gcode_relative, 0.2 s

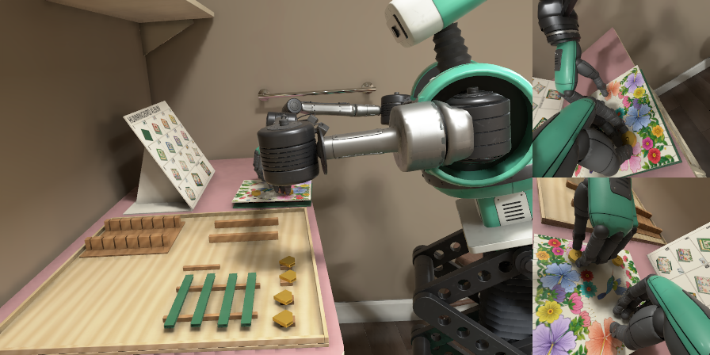R 564 -245 35, 0 0 -100, 50 86 0, 10, tips 15 34 124, 21 59 125, 4 60 125, -13 60 122, -28 62 109. L 496 -137 40, 0 0 -100, -37 93 -1, 9, tips 16 -33 123, 20 -65 127, 4 -51 124, -12 -53 122, -27 -55 109. Base. Camera 181 981 385, 30 -92 -26, -95 -30 -7

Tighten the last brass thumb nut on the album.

T1 G91 G1 X0.0 Y0.0 Z0.0 A0.0 B0.0 C0.0 S19.6
T2 G91 G1 X1.0 Y0.0 Z0.1 A-0.2 B0.1 C-4.4 S0.2
T2 M100 (thumb) -1.5 0.8 0.8
T2 M100 (index) -0.2 1.1 -0.8
T2 M100 (middle) 0.6 -1.4 0.8
